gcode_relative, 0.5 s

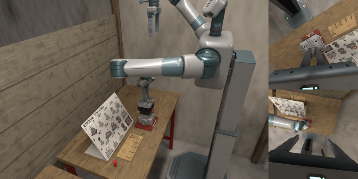R 438 -60 705, 0 0 -100, 0 -100 0, 128. L 465 70 248, 0 0 -100, 36 93 0, 20. Base. Camera 50 1110 977, 38 -78 -50, -91 -40 -6

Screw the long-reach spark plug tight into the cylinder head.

T2 G91 G1 X0.5 Y0.0 Z-0.3 A0.0 B-0.2 C-41.9 S0.0
